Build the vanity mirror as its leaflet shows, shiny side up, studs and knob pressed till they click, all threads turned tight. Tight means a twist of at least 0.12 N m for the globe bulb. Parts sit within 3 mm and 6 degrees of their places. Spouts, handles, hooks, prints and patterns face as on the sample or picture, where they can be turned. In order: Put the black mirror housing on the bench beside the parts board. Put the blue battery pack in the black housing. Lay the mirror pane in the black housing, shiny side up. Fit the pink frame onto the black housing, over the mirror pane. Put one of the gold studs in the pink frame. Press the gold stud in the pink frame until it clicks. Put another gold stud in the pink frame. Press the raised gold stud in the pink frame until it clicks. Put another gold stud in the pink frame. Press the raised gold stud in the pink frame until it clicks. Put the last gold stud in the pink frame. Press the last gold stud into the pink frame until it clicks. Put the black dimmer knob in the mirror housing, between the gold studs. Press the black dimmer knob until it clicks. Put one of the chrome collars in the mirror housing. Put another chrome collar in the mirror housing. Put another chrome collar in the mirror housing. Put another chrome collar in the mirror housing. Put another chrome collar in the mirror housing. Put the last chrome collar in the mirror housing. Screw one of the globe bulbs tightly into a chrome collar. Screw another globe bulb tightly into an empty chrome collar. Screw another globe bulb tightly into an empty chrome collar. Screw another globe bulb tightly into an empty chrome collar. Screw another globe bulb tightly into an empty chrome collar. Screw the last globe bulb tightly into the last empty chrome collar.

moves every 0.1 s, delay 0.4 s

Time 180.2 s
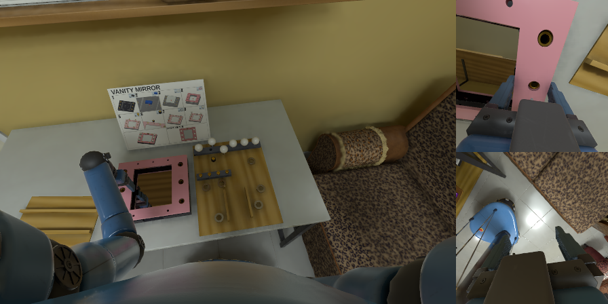C557 R628695225500600500590500456094e552653242 L390709335501600500401501485069e433650268

hold
L502500499
L502498500
L503498502499501499500
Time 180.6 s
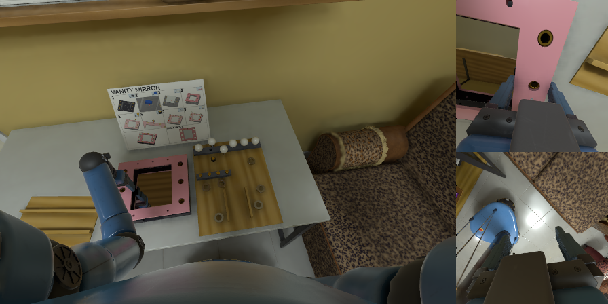C557 R628695225500600500590500456094e552653242 L390709335501600501401502485069e433650268

L503498504499502499500
L502499504
L500499503
L498499501501500499500
L498499498501499499500
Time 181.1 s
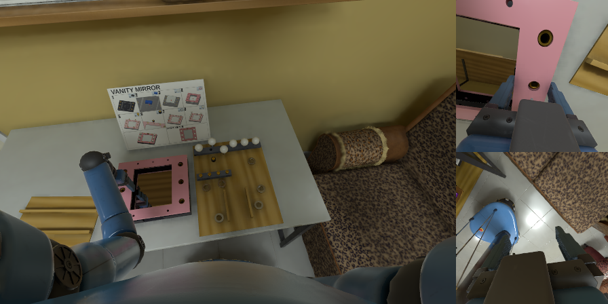C557 R628695225500600500590500456094e552653241 L391709335501600500401501485069e434650267

L500499496
L502499496500498499500
L504499497
L505499498
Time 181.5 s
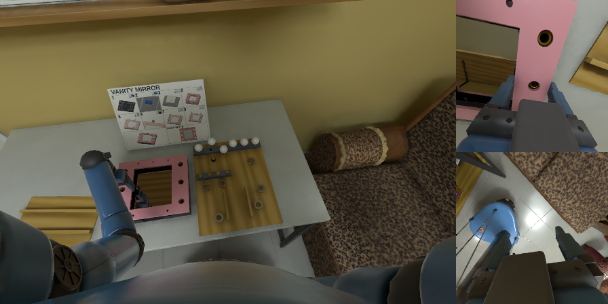C557 R628695225500600500590500456094e552653241 L390709335501600500401501485069e433650268

L504499500
L503499502
L501500503500500499500
L499500504500501499500
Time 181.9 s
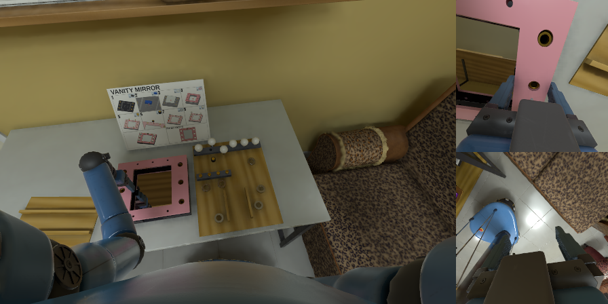C557 R629695225500600500590500456094e552653241 L391709334501600500401501484069e434650266

L498500502
L498500500500501499500
L499500499
L501500498500502499500
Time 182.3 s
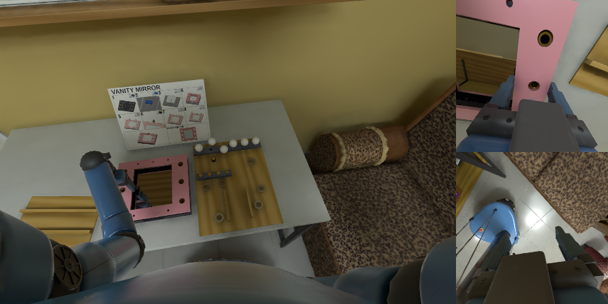C557 R628695225500600500590500456094e552653242 L391709335501600500401501484069e433650268

L503500499500501499500
L505500500
L504500501
L503500502500499499500
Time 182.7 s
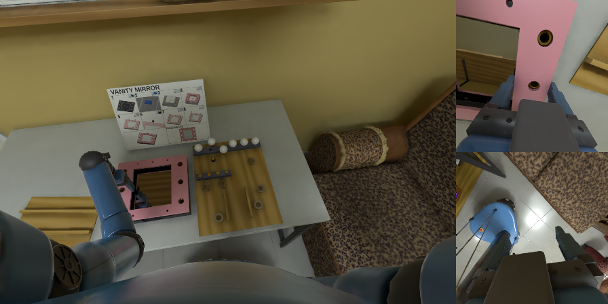C557 R628695225500600500590500456094e552653241 L390709335501600500401501485069e433650268

L501500502500498499500
L499500501
L499500499500498499500
L499501498
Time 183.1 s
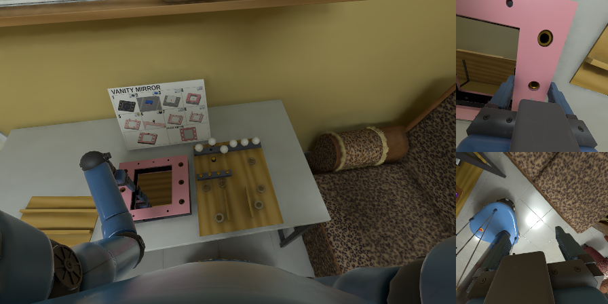C557 R629695225500600500590500456094e552653241 L391709335501600500401501486069e434650268

L500502499
L503502500499501498500
L502499501
L502498501
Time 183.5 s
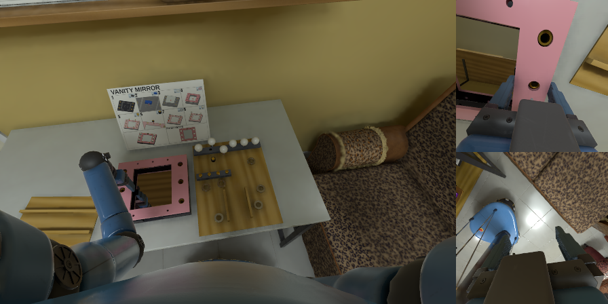C557 R628695225500600500590500456094e552653241 L390709335501600500401501484069e433650267

L502498500501501498500
hold
hold
L502500500
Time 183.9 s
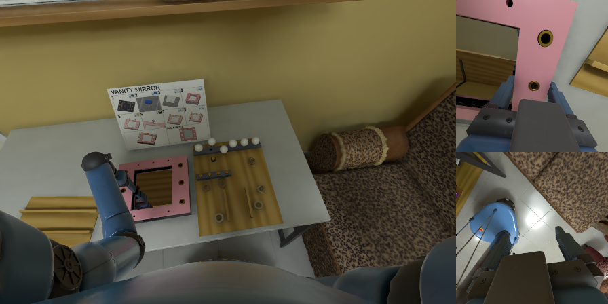C557 R628695225500600500590500456094e552653241 L391711334500600499401500484069e434650267

L502502500
L502503500
L502503500
hold
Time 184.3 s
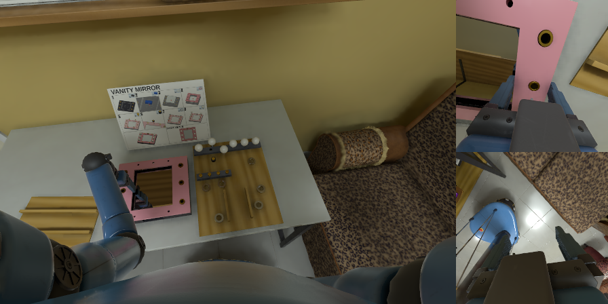C557 R628695225500600500590500456094e552653241 L391711335499600500401499484069e434650267

hold
L502499500
hold
L501497500500500498500
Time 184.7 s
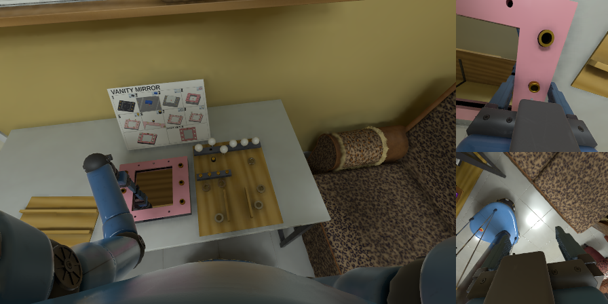C557 R628695225500600500590500456094e552653241 L391713335500600500401500484069e434650268

hold
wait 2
L501500499501500500515
hold
hold
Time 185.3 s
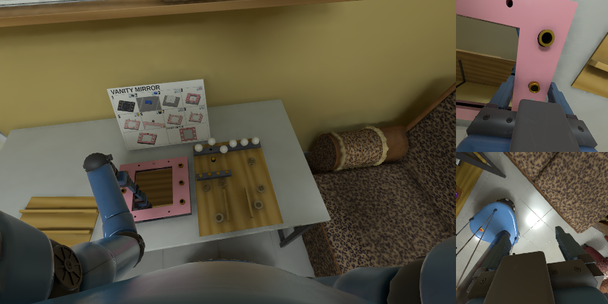C557 R628695225500600500590500456094e552653241 L391713335500600499401500484069e433650268

hold
hold
hold
hold
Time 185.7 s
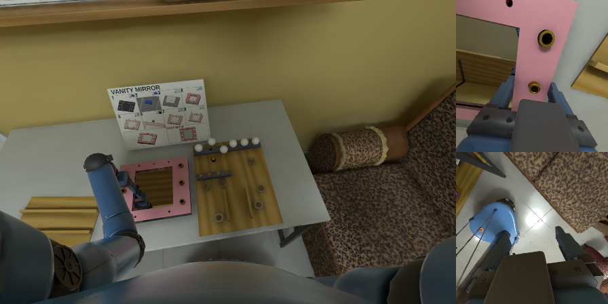C557 R628695225500600500590500456094e552653241 L391713335500600499401499484069e434650268

L499500500
hold
hold
hold
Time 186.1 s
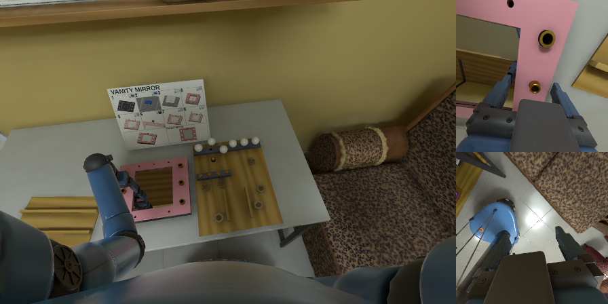C557 R628695225500600500590500456094e552653241 L391713335500600499401500484084e433650267

hold
hold
L500500500500501500500
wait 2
L500493499
L502486500500500500460
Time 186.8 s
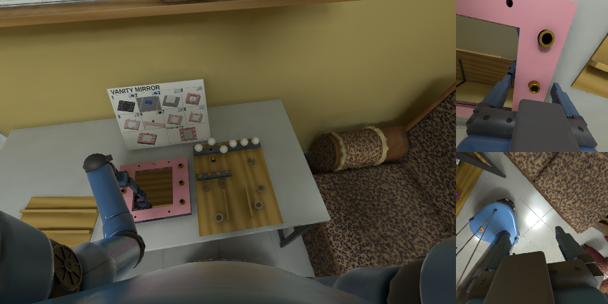C557 R628695225500600500590500456094e552653241 L390713335500600500401500484084e433650267

L506476501500502500460
L513470503500505500460
L528480507500510500500
L543494510500515500460
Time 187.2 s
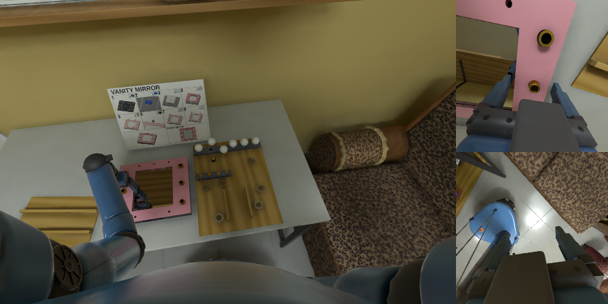C557 R628695225500600500590500456094e552653241 L390712335500600500401500485084e434650267

L550500512500518499469
L550500512499518499500
L550500512500518500500
L549501512500517500500
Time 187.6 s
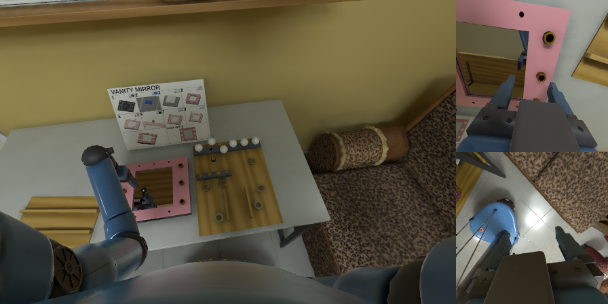C557 R628695225500600500590500456094e552653241 L397702336499600500400499493062e436650266

L549501512500517499500
L549500513500518499500
L549500512500518499500
L550500512500518499500
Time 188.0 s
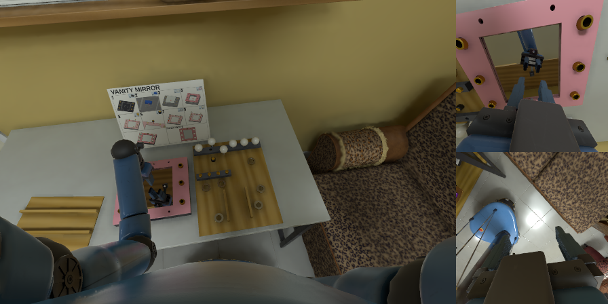C557 R628695225500600500590500456094e552653241 L419702342499600500402499520031e442651265

L550500513501518499500
L548500512500517499500
L545501511500516499500
L539503510500514499500
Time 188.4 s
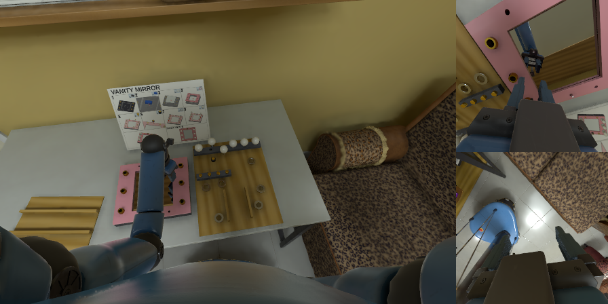C557 R628695225500600500590500456094e552653241 L444702348499600499413500549031e447650269

L525507507500509500500
L512510503500504500500
L504507501
hold
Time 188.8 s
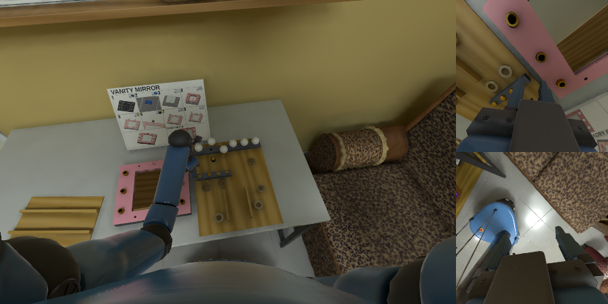C557 R628695225500600500590500456094e552653241 L465703353500600500428500570031e453648275

hold
hold
L500503500
L499508500
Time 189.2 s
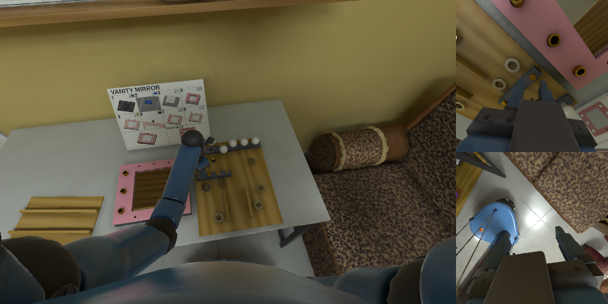C557 R628695225500600500590500456094e552653241 L470706354500600499433500574031e454648276

L499514499
L499517499
L499515500501500499500
L499510500
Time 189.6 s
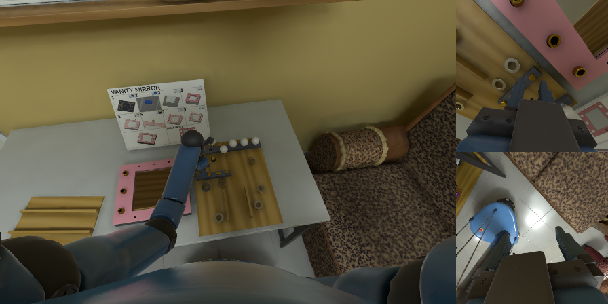C557 R628695225500600500590500456094e552653241 L470707354500600500433500574031e454648276

L500505499
hold
hold
L500499500500500501469
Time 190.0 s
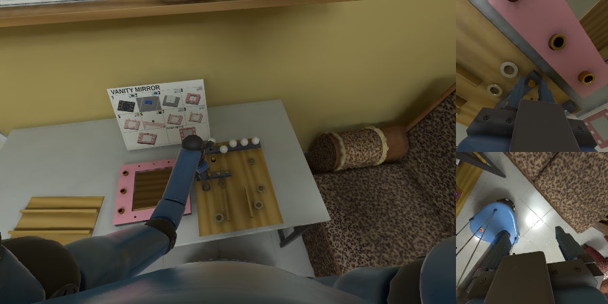C557 R628695225500600500590500456094e552653241 L469713354500600500433500574031e453648276

hold
hold
hold
hold
